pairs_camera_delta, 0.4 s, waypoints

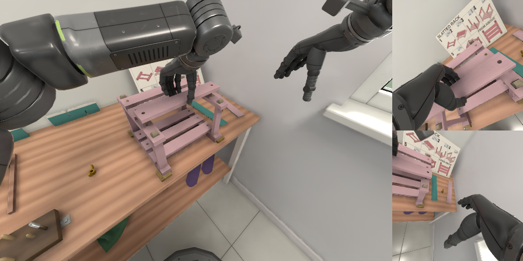R 251 -122 375, -3 70 71, -17 -71 69, 96, tips 15 -12 123, 21 106 124, 4 106 125, -13 107 122, -28 104 102. L -40 -108 444, -3 70 71, 62 57 -54, 44, tips 16 -17 124, 20 -76 125, 4 -76 125, -12 -76 122, -27 -73 109. Base. Camera 1263, 3 -70 -71

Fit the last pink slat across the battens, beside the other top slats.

R: position x=+0 y=+0 z=+0 | L: position x=+0 y=+8 z=+8 rotation rx=+0.4 ry=+0.3 rz=-0.3 grip=-14 thumb thumb_x=-1 thumb_y=-24 thumb_z=-5 index index_x=+0 index_y=+13 index_z=-2 middle middle_x=+0 middle_y=+7 middle_z=-1 ring ring_x=+0 ring_y=+3 ring_z=-1 little little_x=+0 little_y=+0 little_z=+0 | base forward=+0 left=+0 turn_left=+0.0
